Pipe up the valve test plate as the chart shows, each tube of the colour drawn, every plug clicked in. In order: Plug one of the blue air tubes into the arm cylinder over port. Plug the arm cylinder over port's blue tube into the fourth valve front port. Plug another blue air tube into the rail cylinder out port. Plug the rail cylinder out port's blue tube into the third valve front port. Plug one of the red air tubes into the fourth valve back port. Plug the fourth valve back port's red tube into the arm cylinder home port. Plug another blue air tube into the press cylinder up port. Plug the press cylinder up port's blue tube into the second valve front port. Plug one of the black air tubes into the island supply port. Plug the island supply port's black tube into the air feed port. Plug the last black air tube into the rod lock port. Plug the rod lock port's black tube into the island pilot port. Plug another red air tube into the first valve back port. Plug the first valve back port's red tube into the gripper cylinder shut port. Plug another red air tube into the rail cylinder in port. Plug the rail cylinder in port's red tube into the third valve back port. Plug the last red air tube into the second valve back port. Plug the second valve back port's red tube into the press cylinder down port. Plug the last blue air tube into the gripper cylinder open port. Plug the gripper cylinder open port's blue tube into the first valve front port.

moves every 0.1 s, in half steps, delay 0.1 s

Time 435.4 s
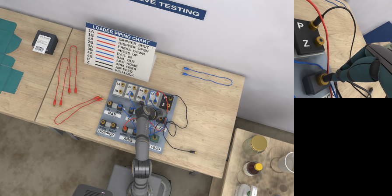C573 R531969360502600493597499523000t515536606i513547606m506538555e504894282

R502516500
R502508500t497505498i501493498m500500501
R502502500t497497499i500500499m500501503
R501492504t497491499i499505499m500499506
R498476516506500499500t497491498i499508499m500499506
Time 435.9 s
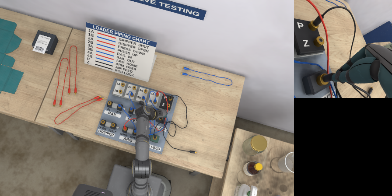C573 R531969360502600492597500523000t516535606i513546606m506538557e504894281

R493456529515498499500t497490499i500508498
R495430528515490495500t499495500i500505499
R502420517506478493500t500498500i500501500
R508436500484464488500t500501500
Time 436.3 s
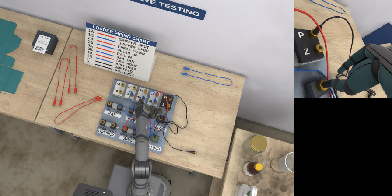C573 R531963363503600497597498524007t513525604i513554605m506537562e504894280

R515462487464452487500
R518486478450446486500
R521496474444444487500
R521500472442444486500
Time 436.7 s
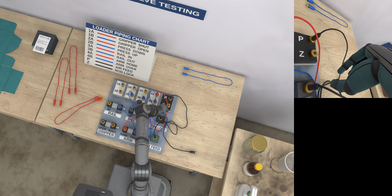C573 R532955362511598485589497546006t513526604i513553605m506537562e504893278

R522502470439444488500
R522504468439444489500
R523506464438444491500
R523506464438444493500
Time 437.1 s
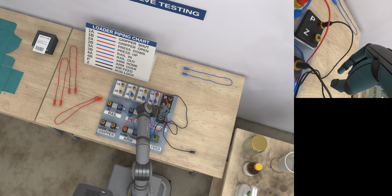C573 R536955356527588460570511570006t513526604i513553605m506537562e505893278

R523506462438444493500
R523504462435446495500
R521504462435446497500
R521504462434446499500
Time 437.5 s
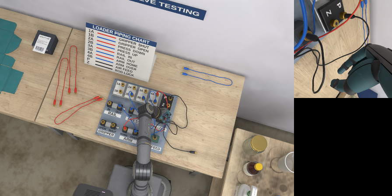C573 R540955350545569444547535581006t513526604i513553605m506537562e505893278

R522506460434448501500
R524506460436448503500
R524504460435448505500
R524504460435448507500
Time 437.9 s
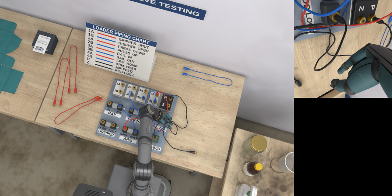C573 R544955343563547438524563574006t513526604i513553605m506537562e506893279

R522504458433450507500
R522504458432450508500
R523504456434450511500
R525502457433452513500
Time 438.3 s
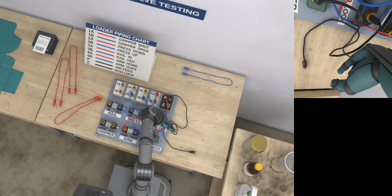C573 R548955337579528445504587549006t513526604i513553605m506537562e507893278

R525502457433452515500
R525500457432452517500
R525500457434454519500
R525500455433454521500
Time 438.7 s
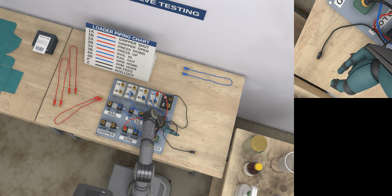C573 R552955330590517460488598513006t513526604i513553605m506537562e507892277

R527500457435456523500
R524500459434456525500
R524500460436456528500
R523502464435456532500
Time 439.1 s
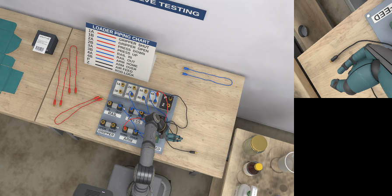C573 R557955324596517478477594473006t513526604i513553605m506537562e507892274

R521504466437456532500
R520508470436458534500
R517512473438458537500
R518520476437460538500
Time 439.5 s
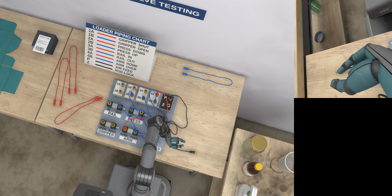C573 R560956319596528494474573437006t513526604i513553605m506537562e507891272

R517528479437462540500
R514546485435464540500
R511562490435468540500
R507586496440476535500
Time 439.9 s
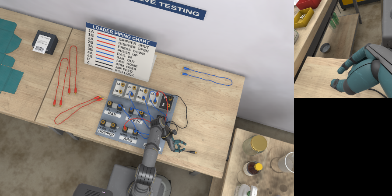C573 R562961315588548500478540411006t513526604i513553605m506537562e509892274

R504600499448486529500
R502598500460494521500
R501584502472498514500e540546565
R502552500484498508500
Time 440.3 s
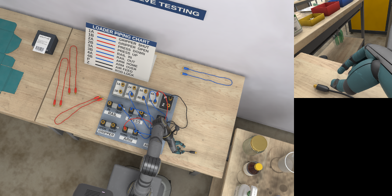C573 R563976315579561492484508402006t513526604i513553605m506537562e515898286

R502526500
R500508500
R500502500500500500500
hold
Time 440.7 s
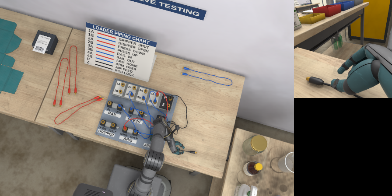C573 R563983314576563488485500401006t513526604i513553605m506537562e519902291

hold
R513508499
R526520496500500498500
R541534493
R546542490501498496500
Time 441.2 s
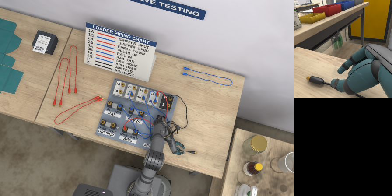C573 R564984314577563488484500401006t513526604i513553605m506537562e519902292

R539540493
R526532496
R513520499
hold
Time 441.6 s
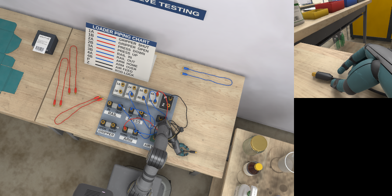C573 R570990313578562488485500401006t513526604i513553605m506537562e522906294

R502504499500500500500
Rt499503499i500498499
Rt499507498i500494498m500500498
Rt500509498i501492498m500500497
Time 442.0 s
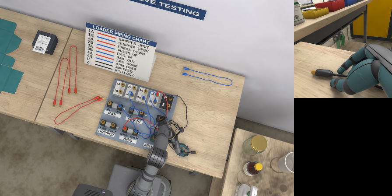C573 R571991313578561489485500401006t514526604i513553605m506537562e523906295

hold
Rm500500497
Rt499504499i500497499m500500497
Ri500496499
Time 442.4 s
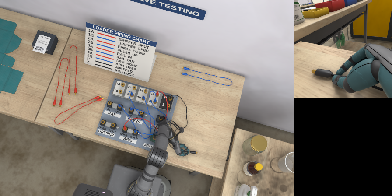C573 R571991313578561489485500401000t515533603i514547603m506537560e523906295

Rm500500497
Rt499505498
Ri501496499m500500497
R500498500
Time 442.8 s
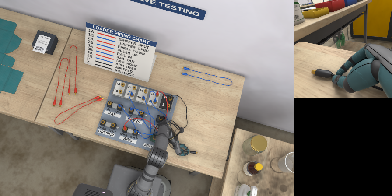C573 R571991313578561489485501401000t515533603i514546604m506537556e523906295

R500492500m500500498
R502490500m500501498
Rt499503500i500498500
Rt498500500i499501500m500500501
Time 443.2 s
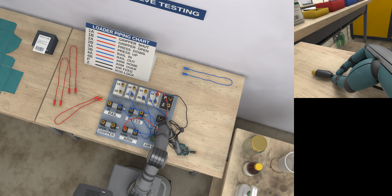C573 R571991313578562489485500401000t515532603i514546604m506537553e523906294

R500498500t499501500m500499502
Ri500499500m500499503
Ri500499500
hold
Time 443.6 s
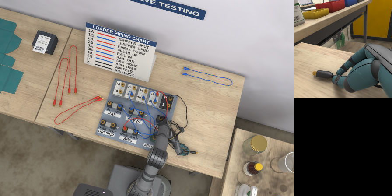C573 R571990313578562489485500401000t514532604i514547604m506537555e522906294

Rm500500501
R500486500502500499500
R500460500506498493500
R500426500513498489500
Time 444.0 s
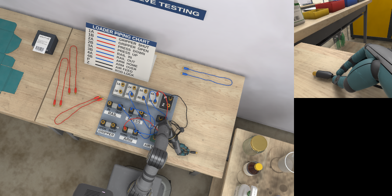C573 R571990313578562489485501401000t514532604i514547604m506537556e522905294

R500394498523498483500
R498372500534502479500
R497358503548512479500t499503499i500498499
R492364515559522485500i500497499
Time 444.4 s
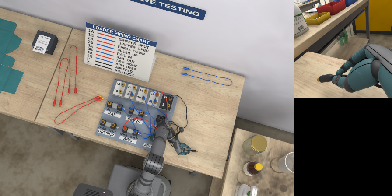C573 R571976313583556496487512402000t514532604i514547604m506537556e517898285

R489382528567532493500t500505499i501496499m500501499
R485406544571536503500m500501498
R480428559571540511500t500506498i501495498
R476446574569540521500t500507498i501494498m500500498
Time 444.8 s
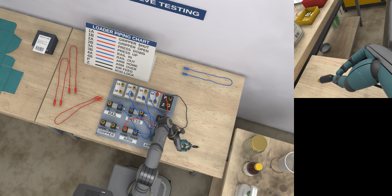C573 R569955317586552502474546415000t514533604i514546604m506537555e510891272

R470462592567540528500
R464476607565538536500
R461486618562538540500i501493498
R458494626559538545500m500500499
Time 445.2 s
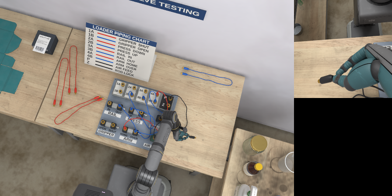C573 R564948330579561505451568446000t514534604i514546604m506537554e511892273

R457496629556538550500
R456498631555536554500t500507497
R456498633552536558500
R458498634549536561500
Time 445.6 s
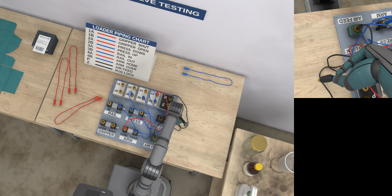C573 R557948350562577512425563480000t514534604i514546605m506537553e517896281

R458498634544536564500i501493498
R462502627539536567500
R466506615535536568500
R474528590524532563500
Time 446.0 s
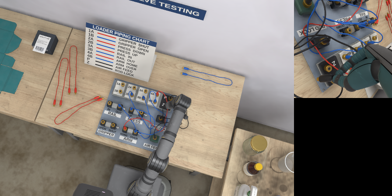C573 R549948372537590523407535511000t514533604i514545605m506537553e524904291

R483564562508526553500t500508497
R494588535495516538500
R498592516488508524500t500507498i501495498
R501570506489504512500t499504499i500498499m499500501
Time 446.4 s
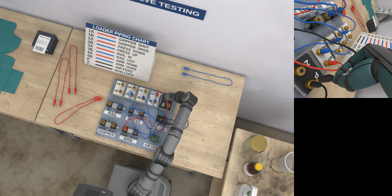C573 R544955384512596526404504528000t514533604i514545605m506537553e531913297

R500542502t499503499i500499499m499500502
R500518500498500501500m500500503
hold
Rm500500502
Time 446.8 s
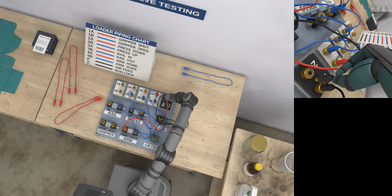C573 R544964385507597521404500529000t513533604i514546605m505537554e533917300

hold
hold
hold
hold
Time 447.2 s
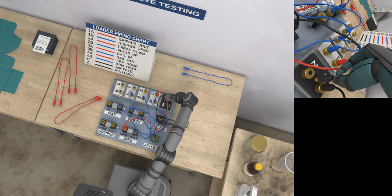C573 R544964385507597522404500529000t513534604i514546605m505537556e533917300

R500478500
R500456500500502502500
R500430500495512503500
R502420499488524505500
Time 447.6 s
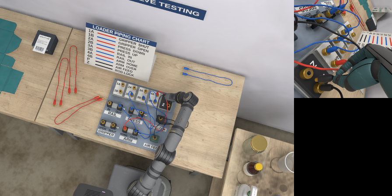C573 R544962385507597522404500529000t513534604i514546605m505537556e533917300

R504426499482538508500
R507444498477550511500
R509478498474556514500
R509510496475558517500t500503499
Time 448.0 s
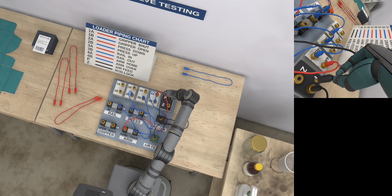C573 R545950385506599513411500545000t513534604i514546605m505537556e532918301

R509546498480550516500t500504499i500496499
R507570498485540513500t500505499i500495499m500500499
R504574499492524508500t500506498i501494498
R502566500t500507498i501493498m500500498
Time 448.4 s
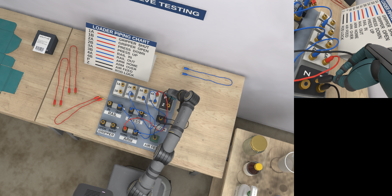C573 R546955384499600499427500569000t513534604i514546605m505537556e531916299

R500542500500504502500t500504499i500496499
Rt500503499i500498499m500500499
Ri500497499m500500501
Rm500500502
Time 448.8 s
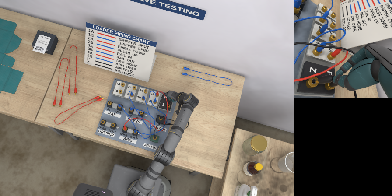C573 R546963384497600498431500573000t513533604i514546605m505537554e532915298

hold
hold
hold
hold
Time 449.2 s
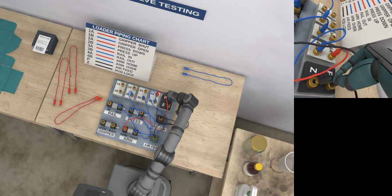C573 R546964384497600498431500573000t513533604i514546605m505537556e532915298

R498502500
R497506497
R497508497
R498510500
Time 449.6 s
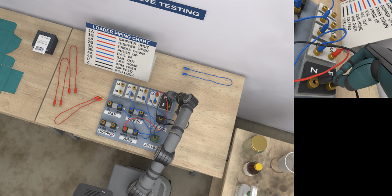C573 R545964384497600498431500573000t513533604i514546605m505537556e532914298

R500510500
R500510500
R500508498
R500506498
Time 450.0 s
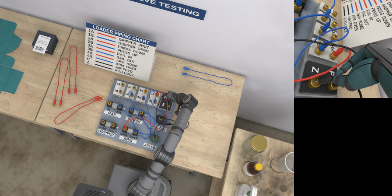C573 R545966384497600498431500573000t513533604i514546605m505537556e532914298

R500506498t500504499
Rt501505499i501496499
Rt501506498i501495498m500500499
Rt501506498i501493498
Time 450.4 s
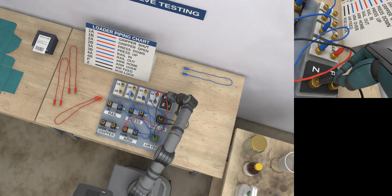C573 R545966383497600498431500573000t512535604i514546605m505537556e532914298

Rt501507497i501493497m500500498
Rt501508497i501492497m500500498
R499502498500500498500t501506498i501493497m500500498
R498502493503500497500i501494498
R495504488506500493500t501505499
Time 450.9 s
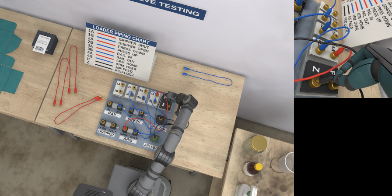C573 R545966383497600498431500573000t513535603i514545605m505537554e532914298

R494506484509500490500t501504499i501495499
R492510482511500488500
R494512482509500488500m500500501
R495510486507500489500
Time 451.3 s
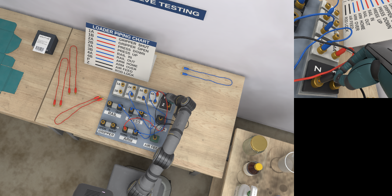C573 R544967382502600502431500573000t513535604i514545605m505537553e530909294

R498508491
Rm500500501
hold
R502508500500500500500t500504499
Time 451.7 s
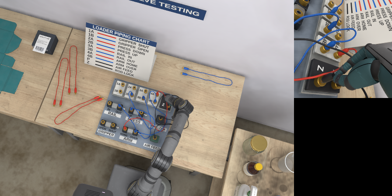C573 R544967380507600506431500573000t513535604i514544605m505537554e528906291

hold
R502506500
hold
hold
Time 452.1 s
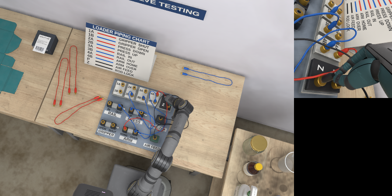C573 R544967380507600506431500573000t513535604i514544605m505537555e528906291

R503510505
R506514508
R506514510
R505514505
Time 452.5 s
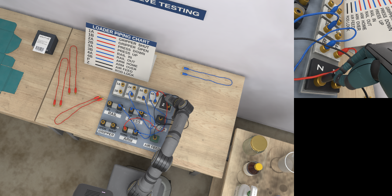C573 R544967380507600506431500573000t513535604i514544605m505537555e528906291

hold
hold
Rt501504499
hold
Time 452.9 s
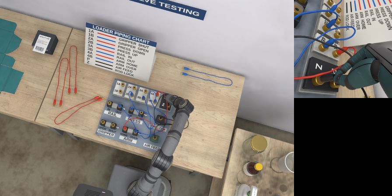C573 R544968381507600506431500573000t513535604i514544605m505537555e529907292

hold
R499514496
R496518493
R496520491
R498524493
R501528496
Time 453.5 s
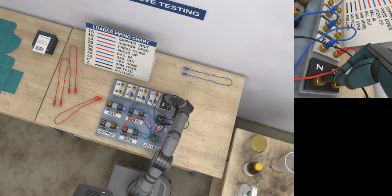C573 R544968380507600507431500573000t513536604i514544605m505537555e528906291

R502530500
R502534500
R502536500
R502536500
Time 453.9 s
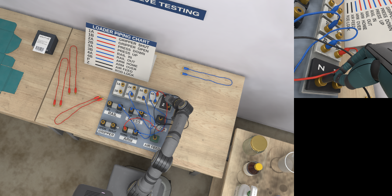C573 R544968380507600507432500573000t513536604i514544605m505537555e528906291

hold
hold
R500520500m500500501
R500514500t500501499i500499499m500500502
R500506500t500495500i499504500m500499503
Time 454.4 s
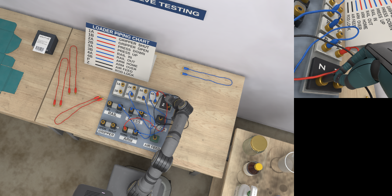C573 R544969380507600507432500573000t513536604i514544605m505537555e529906291

R499498498t500491501i499508501m500500503
R490492489t500490501i499508501m500498504
R480482479502500499500t501490501i499508501
R473454475t500495500i499503500m500499503
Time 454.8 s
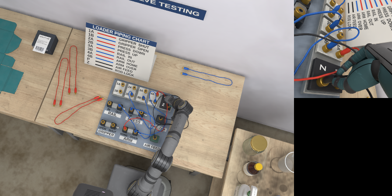C573 R543969379507600506431500573003t512528604i513551605m505536560e528906291

R475428476t500499500i500501500
R485422484m500501501
R494436492m500501501
R499460498t500501500
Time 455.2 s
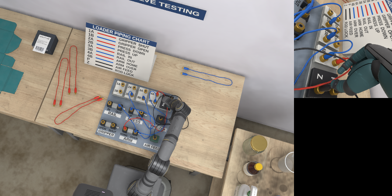C573 R539959376507599507431500573007t513525604i513553606m505536562e524900285

hold
hold
hold
hold
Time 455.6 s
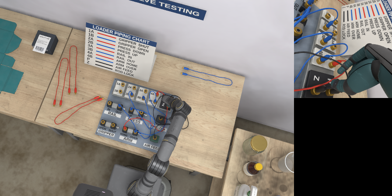C573 R539955376507599507431500573006t513526604i513553606m505536562e524900285

hold
B500504500
B500512500
B500521500
B500530500
R498500501 B500538500
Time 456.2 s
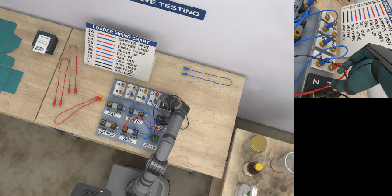C573 R536955377507599507431500573006t513526604i513553606m505536562e520900286

B500546499
B500553499
B500559499
B499565500
